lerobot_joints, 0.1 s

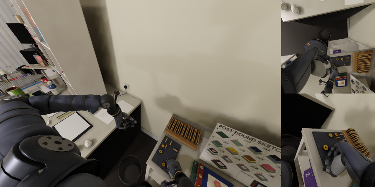R joints -7 18 -40 98 2 -44 10, 355 -49 4, 1 0 -100, 83 55 0, 6, tips 17 31 107, 18 59 108, 7 44 74, -10 40 66, -21 39 59. L joints 29 83 -48 132 83 -59 156, 388 235 305, 33 -81 -49, 19 -45 87, 17, tips 15 -31 125, 24 -62 126, 6 -63 125, -10 -40 66, -21 -39 60. Torso joints 867. Base. Camera 125 42 809, 67 37 -64, 48 -88 0
{"right_j1.pos": -7.5, "right_j2.pos": 17.9, "right_j3.pos": -39.6, "right_j4.pos": 97.6, "right_j5.pos": 2.5, "right_j6.pos": -43.5, "right_j7.pos": 10.2, "right_grip.pos": 6, "right_thumb_x.pos": 17.4, "right_thumb_y.pos": 30.9, "right_thumb_z.pos": 106.5, "right_index_x.pos": 18.2, "right_index_y.pos": 59.3, "right_index_z.pos": 108.1, "right_middle_x.pos": 6.5, "right_middle_y.pos": 43.6, "right_middle_z.pos": 74.0, "right_ring_x.pos": -9.8, "right_ring_y.pos": 40.5, "right_ring_z.pos": 66.0, "right_little_x.pos": -21.4, "right_little_y.pos": 39.2, "right_little_z.pos": 59.5, "left_j1.pos": 29.5, "left_j2.pos": 83.1, "left_j3.pos": -47.8, "left_j4.pos": 131.7, "left_j5.pos": 82.7, "left_j6.pos": -58.5, "left_j7.pos": 156.4, "left_grip.pos": 17, "left_thumb_x.pos": 14.8, "left_thumb_y.pos": -30.9, "left_thumb_z.pos": 124.6, "left_index_x.pos": 24.0, "left_index_y.pos": -62.3, "left_index_z.pos": 125.6, "left_middle_x.pos": 6.4, "left_middle_y.pos": -62.7, "left_middle_z.pos": 125.0, "left_ring_x.pos": -9.5, "left_ring_y.pos": -40.3, "left_ring_z.pos": 66.3, "left_little_x.pos": -21.0, "left_little_y.pos": -38.8, "left_little_z.pos": 59.9, "t1.pos": 867.3, "forward.pos": 0.0, "left.pos": 0.0, "turn_left.pos": 0.0}

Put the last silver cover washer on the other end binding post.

{"right_j1.pos": -7.5, "right_j2.pos": 17.9, "right_j3.pos": -39.6, "right_j4.pos": 97.5, "right_j5.pos": 2.5, "right_j6.pos": -43.5, "right_j7.pos": 10.2, "right_grip.pos": 0, "right_thumb_x.pos": 18.4, "right_thumb_y.pos": 34.5, "right_thumb_z.pos": 104.5, "right_index_x.pos": 19.2, "right_index_y.pos": 55.8, "right_index_z.pos": 106.1, "right_middle_x.pos": 6.5, "right_middle_y.pos": 43.6, "right_middle_z.pos": 71.0, "right_ring_x.pos": -9.8, "right_ring_y.pos": 40.5, "right_ring_z.pos": 63.0, "right_little_x.pos": -20.9, "right_little_y.pos": 39.2, "right_little_z.pos": 56.4, "left_j1.pos": 29.5, "left_j2.pos": 83.1, "left_j3.pos": -47.8, "left_j4.pos": 131.7, "left_j5.pos": 82.7, "left_j6.pos": -58.5, "left_j7.pos": 156.4, "left_grip.pos": 17, "left_thumb_x.pos": 15.5, "left_thumb_y.pos": -31.5, "left_thumb_z.pos": 123.8, "left_index_x.pos": 24.0, "left_index_y.pos": -62.2, "left_index_z.pos": 125.6, "left_middle_x.pos": 6.4, "left_middle_y.pos": -62.8, "left_middle_z.pos": 125.0, "left_ring_x.pos": -9.5, "left_ring_y.pos": -40.4, "left_ring_z.pos": 66.4, "left_little_x.pos": -20.8, "left_little_y.pos": -38.8, "left_little_z.pos": 59.9, "t1.pos": 867.3, "forward.pos": 0.0, "left.pos": 0.0, "turn_left.pos": 0.0}
